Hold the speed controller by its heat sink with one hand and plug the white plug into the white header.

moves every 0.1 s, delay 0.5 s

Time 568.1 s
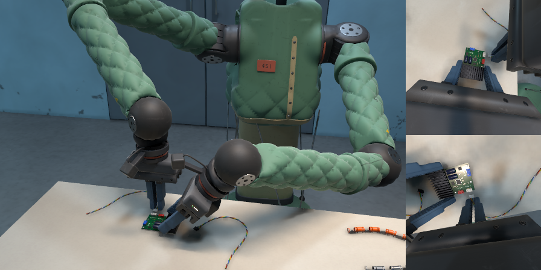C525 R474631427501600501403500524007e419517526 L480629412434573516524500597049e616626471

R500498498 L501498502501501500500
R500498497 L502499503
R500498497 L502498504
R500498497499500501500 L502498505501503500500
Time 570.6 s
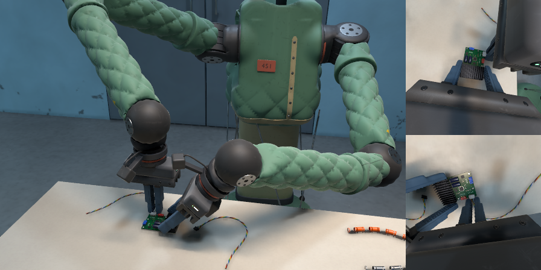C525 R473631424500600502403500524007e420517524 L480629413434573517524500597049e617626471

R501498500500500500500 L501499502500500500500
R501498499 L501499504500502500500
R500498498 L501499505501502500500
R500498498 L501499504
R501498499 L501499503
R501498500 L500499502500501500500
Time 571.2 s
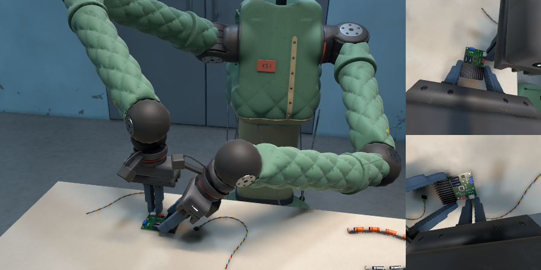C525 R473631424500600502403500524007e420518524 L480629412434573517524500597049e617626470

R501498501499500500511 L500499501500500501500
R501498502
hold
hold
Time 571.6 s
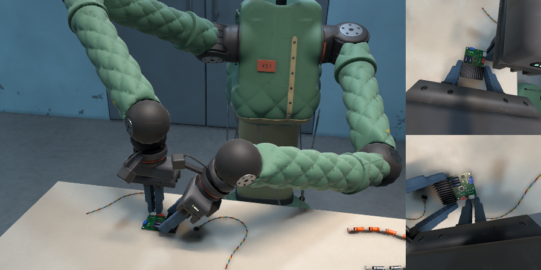C525 R473631424500600502403500524007e420518524 L480629412434573517524500597049e617626470

hold
hold
R501498501 L500499501500499500520
R501497501
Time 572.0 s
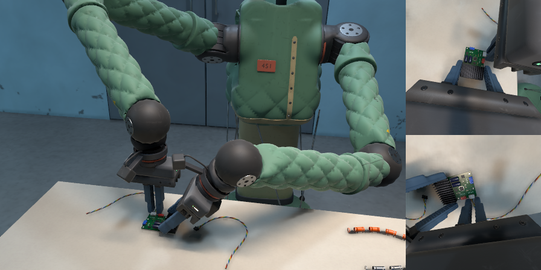C525 R473631424500600502403500525018e420518524 L480629412434573517524500597049e617626470

R501495501
R501491502
R501487503 L502497501
R502482505e504497498 L504494500
R502478507500500500512 L508489499
R502475516 L513480498
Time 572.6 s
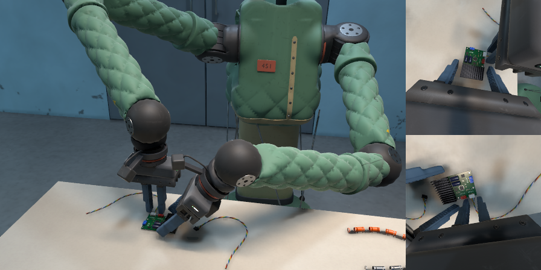C525 R473630424500600501403500524018e420517525 L480629412434573516523500597069e617626471

R501473526 L518470497
R500474537 L518462497
R500474544 L518458496e501482493
R501477542 L514461498e498483494
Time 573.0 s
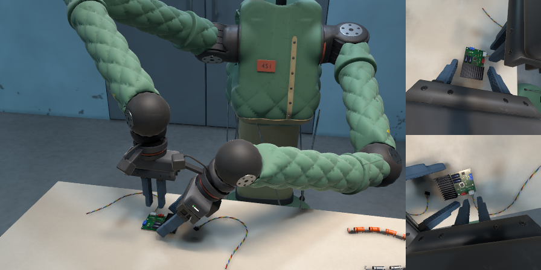C525 R473625425500600501403500524018e420514527 L480628412434573516523500597069e618626470

R501481535 L511468498e497486495
R501488523 L508479498
R501493512 L505489499
R501497504 L502495500
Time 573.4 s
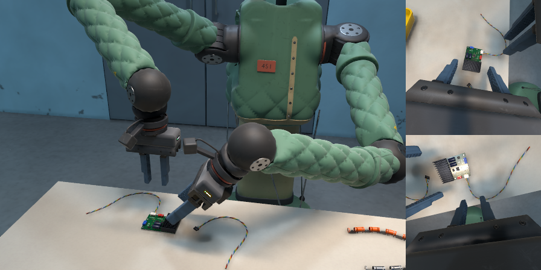C525 R473615437501600501403500525030e413508540 L487615410434573516523500597069e622619467

hold
hold
hold
hold
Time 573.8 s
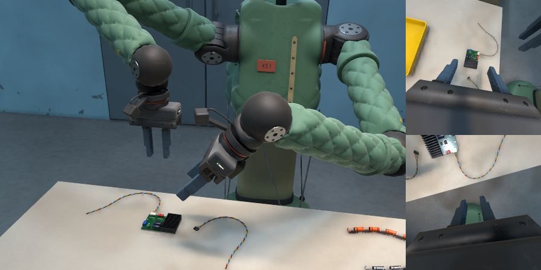C525 R473608450501600501403500524030e409506549 L491604410434573516523500597069e623615466

R501498501
hold
R502498500
hold
hold
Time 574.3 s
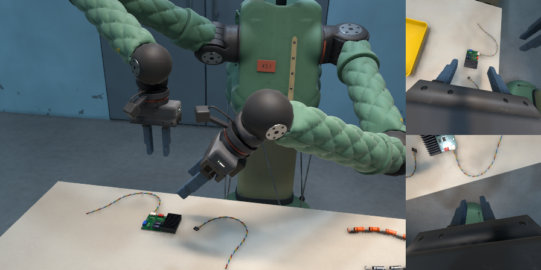C525 R473608450501600502403500525030e409506549 L491603409434573516523500597069e623615466

hold
hold
hold
hold
hold
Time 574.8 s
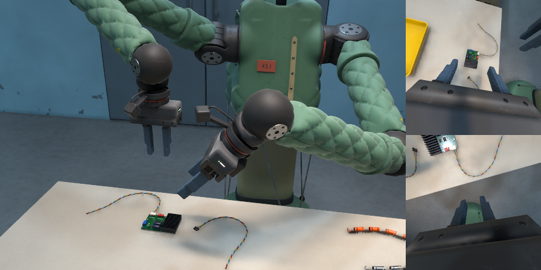C525 R473608450501600502403500524030e409506549 L491604409434573516523500597069e623615466

hold
hold
hold
hold
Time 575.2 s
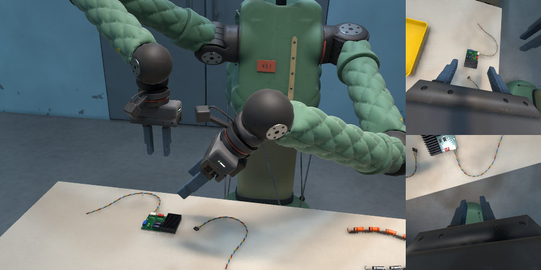C525 R473608450501600502403500524030e409506549 L491604409434573516523500597069e623615466

hold
hold
hold
hold
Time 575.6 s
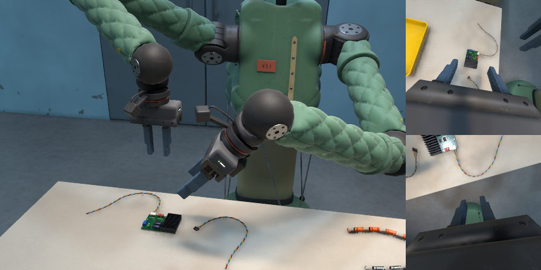C525 R473608450501600502403500524030e409506549 L491604409434573516523500597069e623615466

done
